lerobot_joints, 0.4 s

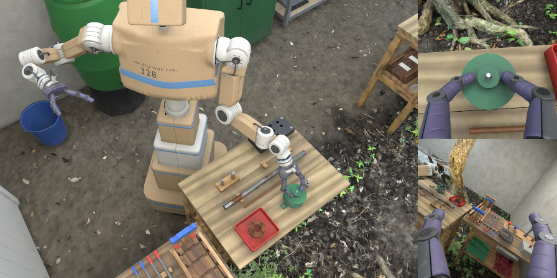R joints -19 48 54 130 -63 39 133, 306 -295 447, 48 87 -7, 80 -41 43, 126, tips 0 -74 146, 0 74 147. L joints 12 -7 56 99 5 -59 68, 354 601 86, 48 46 -75, 69 -72 0, 39, tips 0 30 146, 0 -26 146. Torso joints 615. Base. Camera 999 346 1500, -51 -10 -85, -17 99 -1
{"right_j1.pos": -19.4, "right_j2.pos": 47.9, "right_j3.pos": 54.3, "right_j4.pos": 130.1, "right_j5.pos": -62.8, "right_j6.pos": 39.3, "right_j7.pos": 132.6, "right_grip.pos": 100, "right_thumb_x.pos": 0.0, "right_thumb_y.pos": -74.4, "right_thumb_z.pos": 146.1, "right_index_x.pos": 0.0, "right_index_y.pos": 73.6, "right_index_z.pos": 146.7, "left_j1.pos": 11.8, "left_j2.pos": -7.5, "left_j3.pos": 56.4, "left_j4.pos": 99.5, "left_j5.pos": 4.5, "left_j6.pos": -59.0, "left_j7.pos": 68.1, "left_grip.pos": 31, "left_thumb_x.pos": 0.0, "left_thumb_y.pos": 30.0, "left_thumb_z.pos": 145.8, "left_index_x.pos": 0.0, "left_index_y.pos": -26.1, "left_index_z.pos": 146.0, "t1.pos": 615.2, "forward.pos": 0.0, "left.pos": 0.0, "turn_left.pos": 0.0}

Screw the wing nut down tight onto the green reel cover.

{"right_j1.pos": -19.4, "right_j2.pos": 47.9, "right_j3.pos": 54.3, "right_j4.pos": 130.1, "right_j5.pos": -62.8, "right_j6.pos": 39.3, "right_j7.pos": 132.6, "right_grip.pos": 100, "right_thumb_x.pos": 0.0, "right_thumb_y.pos": -74.4, "right_thumb_z.pos": 146.1, "right_index_x.pos": 0.0, "right_index_y.pos": 73.6, "right_index_z.pos": 146.7, "left_j1.pos": 12.3, "left_j2.pos": -5.0, "left_j3.pos": 54.9, "left_j4.pos": 106.2, "left_j5.pos": 6.7, "left_j6.pos": -69.5, "left_j7.pos": 66.2, "left_grip.pos": 36, "left_thumb_x.pos": 0.0, "left_thumb_y.pos": 30.6, "left_thumb_z.pos": 145.8, "left_index_x.pos": 0.0, "left_index_y.pos": -30.3, "left_index_z.pos": 146.0, "t1.pos": 615.2, "forward.pos": 0.0, "left.pos": -0.1, "turn_left.pos": 0.0}
